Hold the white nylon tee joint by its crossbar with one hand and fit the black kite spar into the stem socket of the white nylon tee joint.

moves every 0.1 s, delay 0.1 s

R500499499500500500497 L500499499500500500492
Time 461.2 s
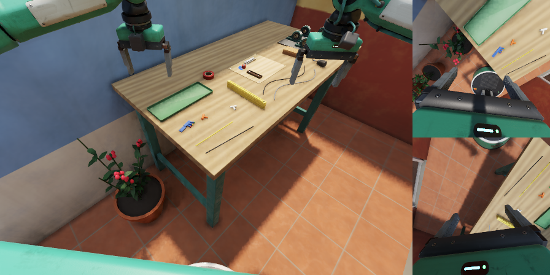C549 R580577370500600500401500510110e634535295 L459577382500600499599500490110e388533323

R498500501500502500500 L502500498
R494502503499506500496 L505502497501501500485
R491504506498510500500 L510505496502504500500
R489506509497514501497 L516507494504506499492
R487507510497517501500 L522510492505508499500
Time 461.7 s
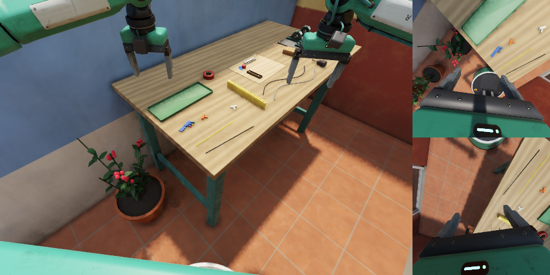C549 R577579373500600498402500521100e632535298 L462579382500600501599500486086e389534323

R487507510497518501497 L527512491506510499492
R487506510497518501500 L531514489507511498500
R487506510498518501497 L532515489507511498492e510505507
R486507510498518501500 L532516489507511498500e511504507
R486507510498518502497 L532516489507512497492e512507508
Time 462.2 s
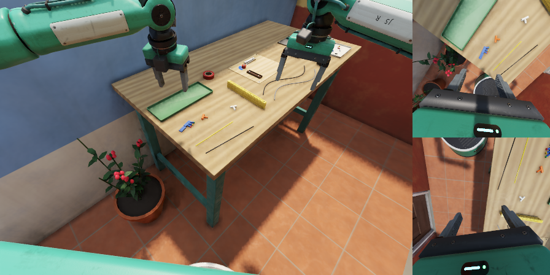C549 R570583379496600493415500553094e624536304 L478587377504599513595500468070e393536326

R486507510498518503500 L531516489506512497500e511509508
R487506511498517503497 L531517489506512497492e512509508
R487506511498517502500 L531518489507511496500
R486506510498518502497 L531519489506511496492
R486507510498518503500 L529519490506511496500
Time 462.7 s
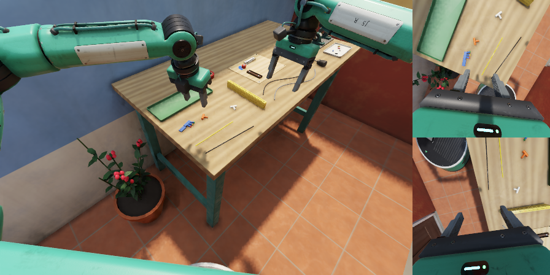C549 R561587386488599491440500580085e616539311 L497598371515596523584500446046e400542331

R486507511499518503497 L528519490506512495492
R486507511499518503500 L527521490506512495500
R486507511499517503497 L526522491505511495492
R487507511499517503500e489504507 L524524491505511495500e511516504
R487507511500518503497 L521526492505511495492
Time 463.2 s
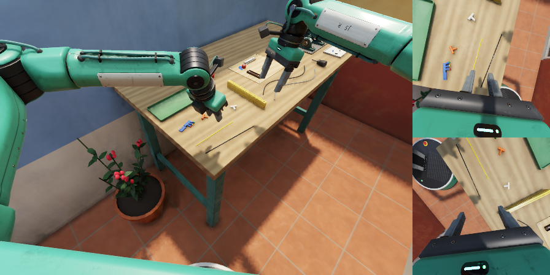C549 R554592393480598493470501595079e611542314 L512610366528592528570500429030e405550334

R487507511500518503500 L517527494504510495500
R486508511500518504496 L512528495504510495500
R486508511500517504500 L507525497504508496500
R487508511500517503497 L503521498503506497500
R488508511501518503500 L501514499
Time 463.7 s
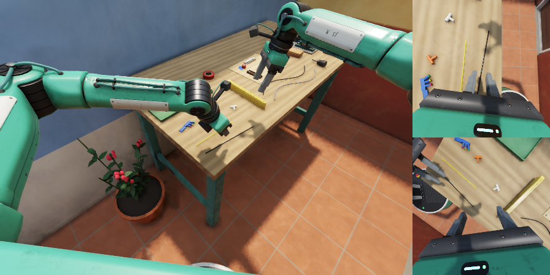C549 R547597399472596500503501600069e607545316 L518625364540587529558501418022e405561334

R488508511501518503497 L500508499500501499500
R488509511501518504500 L500503499
R488510511501518504497
R489510511502518503500
R489509511502518503497
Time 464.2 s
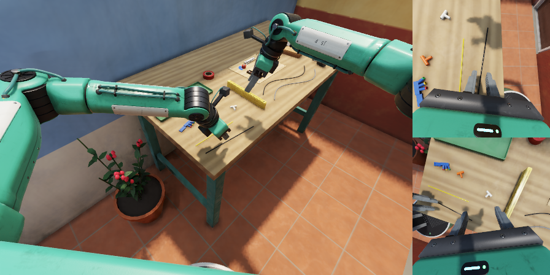C549 R541602405468594511534501594063e605548318 L518627364541587528557500418022e405563334

R489510511502517503500
R489511511502517503497
R490511510503518503500
R491511509503518502497e492500503
R492512509503518502500 Le503498501
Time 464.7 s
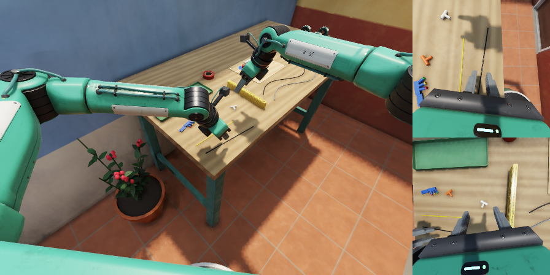C549 R535609412470592526566500575054e602549319 L518627364541587528557500418022e405562334

R492513509503518502497
R493514508503518502500
R494514507503517502497
R496515506503517502500
R497516505503518502500
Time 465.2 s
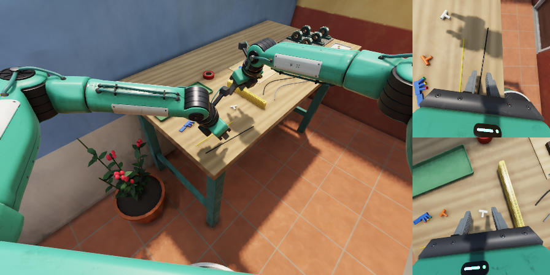C549 R531617417477589540587500550048e598549321 L518627364541587528557500418022e405562334

R498517503503518502500
R500519501503517501500
R501517500503512500500
R501511499502506500500
R501506499
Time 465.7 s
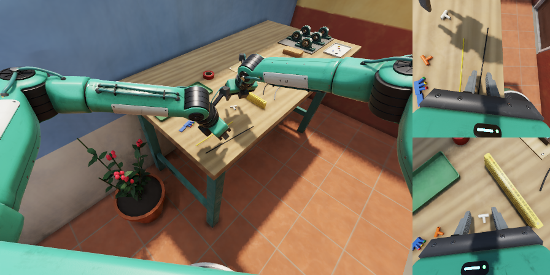C549 R531626419487587548596500527048e594550322 L518627364541587528557500418022e405562334

R500502499500501500500
hold
hold
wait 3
R501498498 L500499498
R501497497
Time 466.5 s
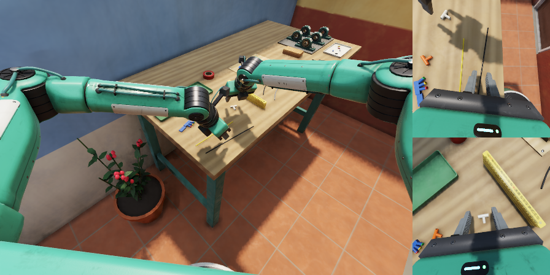C549 R531627419487587548597500526048e594551322 L518627364541587528557500418022e405562334

hold
hold
R500500499
R500505499500499500500 L501504498
R501511499 L502510498
R501515499 L503515498
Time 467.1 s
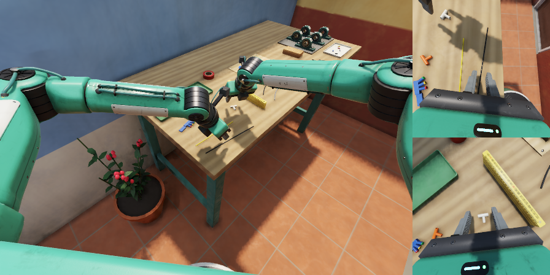C549 R531627419487587548597500526048e594551322 L518628364541587528557500418022e405562334

R500515498 L503517498
R500512498 L501515498500499500500
R500508499 L500509499
R500503499 L500506499
L500504499
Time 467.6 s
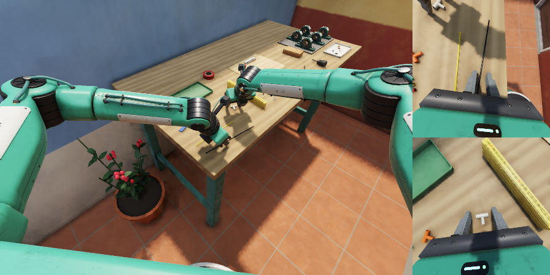C549 R531635418487587548596500526048e593555323 L519636363541587529558500418022e407567334

L500502499
hold
hold
hold
L500501499
L500502499
